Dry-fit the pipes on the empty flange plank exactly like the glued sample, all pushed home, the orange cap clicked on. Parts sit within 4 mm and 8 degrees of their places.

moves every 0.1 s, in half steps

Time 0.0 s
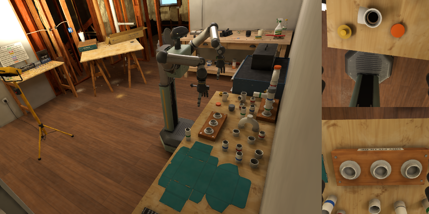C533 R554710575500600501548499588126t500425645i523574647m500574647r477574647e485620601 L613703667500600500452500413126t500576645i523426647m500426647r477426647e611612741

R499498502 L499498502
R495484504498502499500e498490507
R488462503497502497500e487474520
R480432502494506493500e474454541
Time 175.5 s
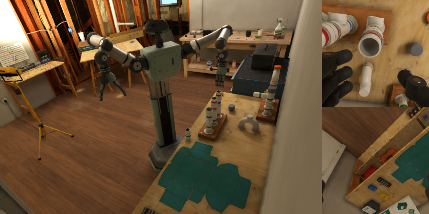C533 R403640507506599485596498528126t500425645i523574647m500574647r477574647e373571589 L598686591499600496552504585059t500539645i523462647m500462647r477462647e621605662

L599584505504500499500
L593608507t500505500e510538499
L586614511e510544499
L573614523e512568505
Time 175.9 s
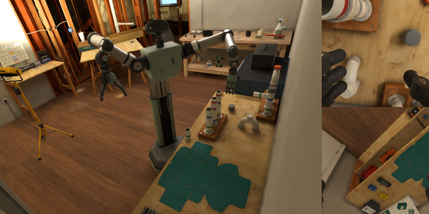C533 R404640507506599485596499528126t500425645i523574647m500574647r477574647e373571589 L618707592498600498552502585073t500546645i523455647m500455647r477456647e623615663

L560618537501502498500e511574518
L547620555e506570529
L532616568e501564541
Re503496497 L520612577501500498500e497556547
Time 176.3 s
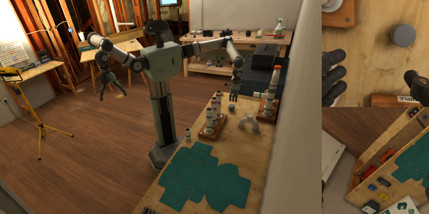C533 R404640507506599485596499528126t500425645i523574647m500574647r477574647e373571590 L628729601499600500553501585074t500546645i523455647m500455647r477455647e624630669

L511608582
L504588572
L500562552499500498500
L499536534499500498500
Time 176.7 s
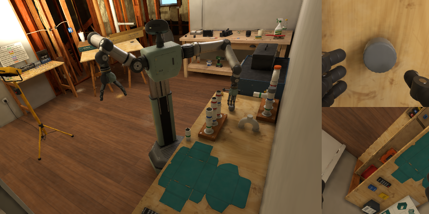C533 R404640507506599485596499528126t500425645i523574647m500574647r477574647e373571590 L630751618500600501552500585074t500546645i523455647m500455647r477455647e623637677

L499512513
hold
hold
L498500501
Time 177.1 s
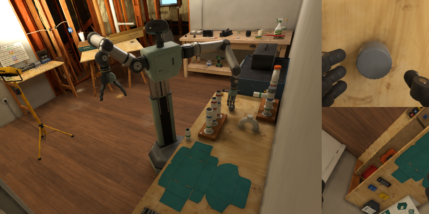C533 R404640507506599485596499528126t500425645i523574647m500574647r477574647e373571589 L630753619500600500552500585074t500546645i523455647m500455647r477455647e623637677

L498518501
L496538501t500498500i500502500m500502500r500502500
L496546501t500497500i500501500m500501500r500501500e502520477
L498542499t500492500i500504500m500504500r500504500
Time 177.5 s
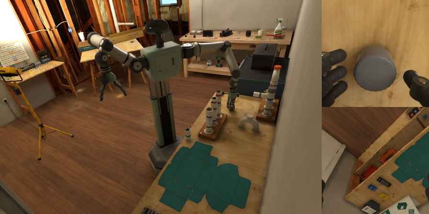C533 R404640507506599485596499528126t500425645i523574647m500574647r477574647e373571589 L630761619500600501552499585071t500545645i523456647m500456647r477456647e624639674

L496526501t500497500i500503500m500502500r500503500
L498506501t500495500i500506500m500506500r500506500
Lt500494500i500508500m500508500r500508500
Lt500491500i500510500m500511500r500510500
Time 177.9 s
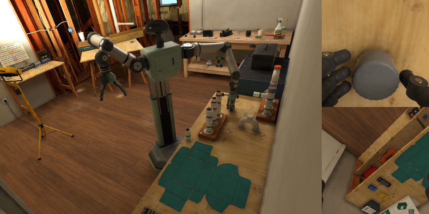C533 R404640507506599485596499528126t500425645i523574647m500574647r477574647e373571590 L630763619500600500552500585059t500539645i523463647m500462647r477463647e624640672

Lt500489500i500511500m500511500r500511500
Lt500489500i500511500m500512500r500511500
Lt500492498i500503499m500504499r500503499
Lt500483495i500505498m500510497r500505498
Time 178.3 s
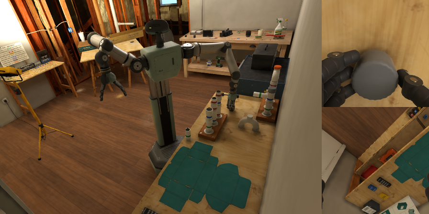C533 R404640507506599485596499528126t500425645i523574647m500574647r477574647e373571589 L630763619500600500552500585050t500533645i523472646m500465647r477472646e624640672

Lt500475492i500507497m500515496r500507497
Lt500478493i500507498r500509498
Lt500476492i500509498m500522495r500514497
Lm500523495
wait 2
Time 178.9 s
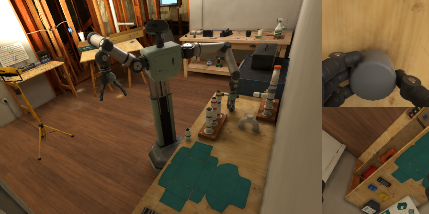C533 R404640507506599485596499528126t500425645i523574647m500574647r477574647e373571589 L630763619500600500552500585048t500531644i523475645m500465647r477472646e624640672

L498472494
L496444485
L492422457
L488410429
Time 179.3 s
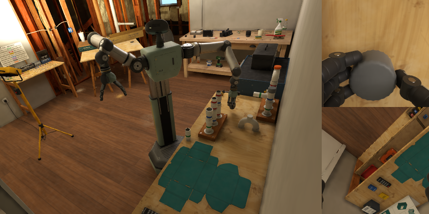C533 R404640508506599485596499528126t500425645i523574647m500574647r477574647e373571589 L629751612500600500552500585048t500531644i523475645m500465647r477472646e624638674

L484406407
L482406399
L475406399
L467408406e500464419
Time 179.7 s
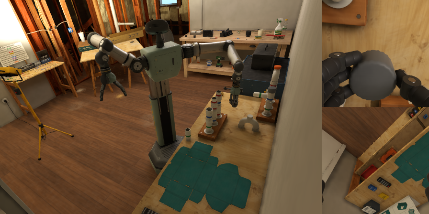C533 R404640507506599485596499528126t500425645i523574647m500574647r477574647e373571589 L625731591500600500553500585048t500531644i523475645m500465647r477472646e625634660

L454408413e495444418
L443404418498500501500e487426418
L431404426e480420423
L425406434e473420427
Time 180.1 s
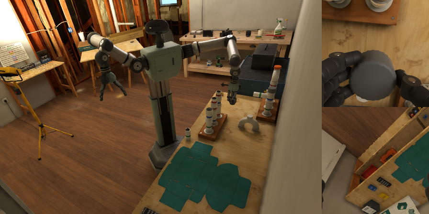C533 R404640507506599485596499528126t500425645i523574647m500574647r477574647e373571590 L612711573500600500553500585048t500531644i523475645m500465647r477472646e623620644

L418408438e465418429
L416410441e460426432
L415408441e452424433
L411408444e443418437
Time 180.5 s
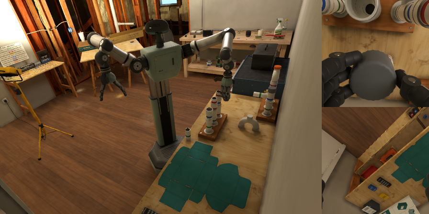C533 R404640507506599485596499528126t500425645i523574647m500574647r477574647e373571590 L595692560500600500552500585048t500531644i523475645m500465647r477472646e615603630

L413412450e438424445
L409410451e432426451
L406412456499498502500e427430456
L404424461e432448457
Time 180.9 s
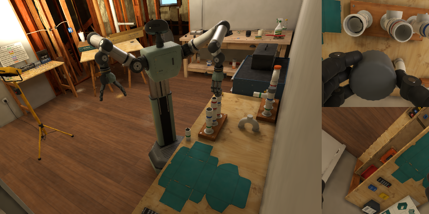C533 R404640507506599485596499528126t500425645i523574647m500574647r477574647e373571590 L575673549500600500552501586048t500531644i523475645m500465647r477472646e600586619

L410480468e450484448
L424544474
L458594485
L488612495
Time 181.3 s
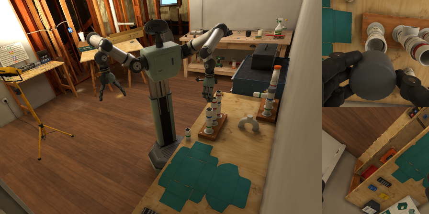C533 R403640507506599485596498528126t500425645i523574647m500574647r477574647e373571590 L561684543500600500552500586048t500531644i523475645m500465647r477472646e594588608

L503600503
L504570507
L502532506
hold
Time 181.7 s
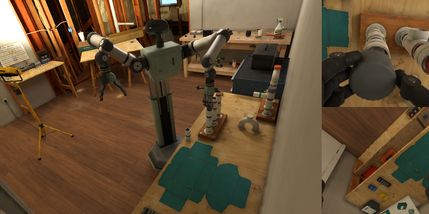C533 R404640507506599485596499528126t500425645i523574647m500574647r477574647e373571590 L562697543499600500552501586048t500531644i523475645m500465647r477472646e596597604

hold
hold
hold
hold
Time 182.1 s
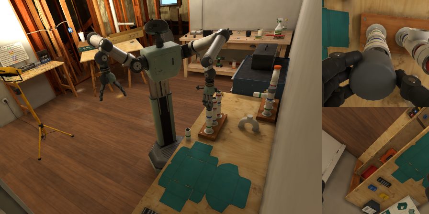C533 R404640507506599485596498528126t500425645i523574647m500574647r477574647e373571590 L561697543499600499552501586048t500531644i523475645m500465647r477472646e596597604

hold
L504498505
L504498505
hold
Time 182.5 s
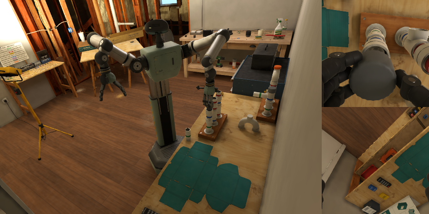C533 R404640507506599485596499528126t500425645i523574647m500574647r477574647e373571590 L562697544499600499552501586048t500531644i523475645m500465647r477472646e597597604

hold
L501500504
L502502506
L502506508
L500508508
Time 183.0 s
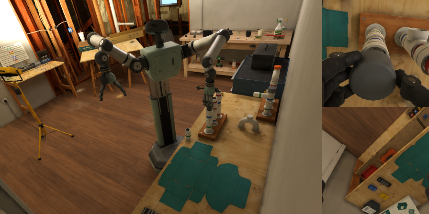C533 R404640507506599485596499528126t500425645i523574647m500574647r477574647e373571590 L562698544499600499552501586048t500531644i523475645m500465647r477472646e597597604

L500508506
L501510504
L502510501
L501510502
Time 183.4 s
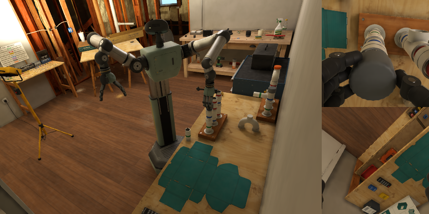C533 R404640507506599485596499528126t500425645i523574647m500574647r477574647e373571590 L562700544499600499552501586048t500531644i523475645m500465647r477472646e597599604

L501510504
L501510504
L501508504
L501510504
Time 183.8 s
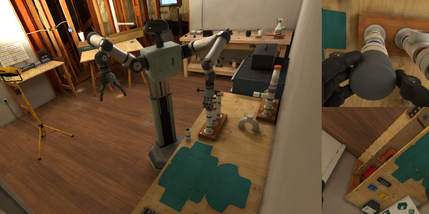C533 R404640507506599485596499528126t500425645i523574647m500574647r477574647e373571590 L562702544499600499552501586048t500531644i523475645m500465647r477472646e598600603

L501510504
L501506504
L501502502
hold
hold
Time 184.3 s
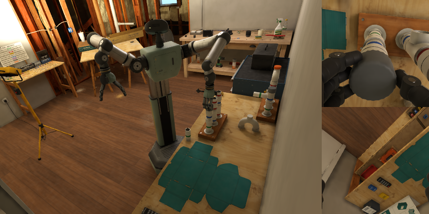C533 R404640507506599485596499528126t500425645i523574647m500574647r477574647e373571590 L562704544499600499552501586048t500531644i523475645m500465647r477472646e598601603

L501502504
L501498502
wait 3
L501500504t500479494i500506499m500519496r500511498
Lt500490498i500503499m500510498r500505499
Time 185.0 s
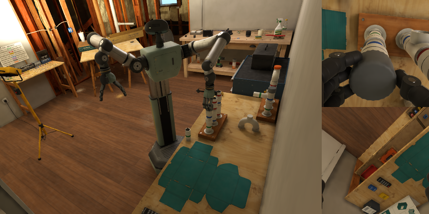C533 R404640507506599485596499528126t500425645i523574647m500574647r477574647e373571590 L562704544499600499552501586048t500531644i523475645m500465647r477472646e598601603

Lt500501500i500499500m500500501r500501500
Lm500499500r500499500
Li500499500
Lt500500499i500499500m500499500r500499500
Lt500501500i500498500m500498500r500498500
Lt500506500i500492501m500494500r500493500
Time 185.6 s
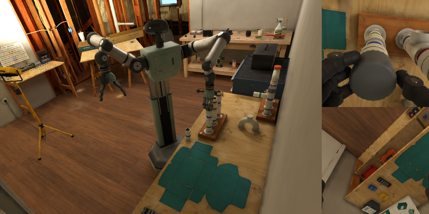C533 R404640507506599485596499528126t500425645i523574647m500574647r477574647e373571590 L562704544499600499552501586054t500533644i523473645m500462647r477469646e598601603

Lt500508501i500487501r500490500
Li500489501m500496499r500492500
L501498504t500504501i500494501m500500499r500496501
Lt500501500r500499500
Lt500501500i500498500m500501500r500499500
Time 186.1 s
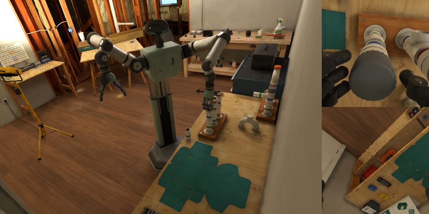C533 R404640507506599485596499528126t500425645i523574647m500574647r477574647e373571590 L562704544499600499552501586064t500540645i523462647m500458646r477461647e598601603

L501480504500502500500t500504500i500495500m500497500r500496500
L501454504500504500500t500499500i500501500m500501500r500501500
L516424504499510498500t500498500m500505500r500503500
L533402505500518500500t500495500i500503500m500503500r500503500
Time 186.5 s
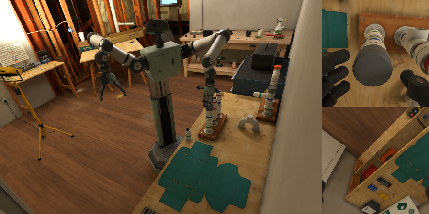C533 R404640507506599485596499528126t500425645i523574647m500574647r477574647e373571590 L563695544500600499555501583065t500541645i523461647m500459646r477461647e598597606

L565430508500538500500t500499500i500501500m500501500r500501500e507460540
L596490510500560500500t500499500i500501500m500502500r500501500e518484534
L615540511500568500500e527514523
L619568510500564500500e540546516
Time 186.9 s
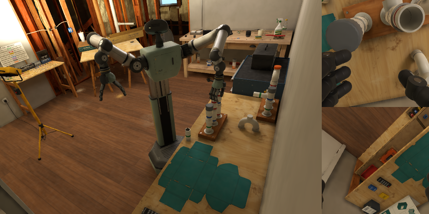C533 R403640507506599485596498528126t500425645i523574647m500574647r477574647e373571590 L578688546499600499578501562060t500539645i523462647m500461646r477462647e602593614

L617580510499560498500i500501500e545570510
L613580509499560498500e542578509
L610578512499558498500e531568506
L610576512499558498500e523564502
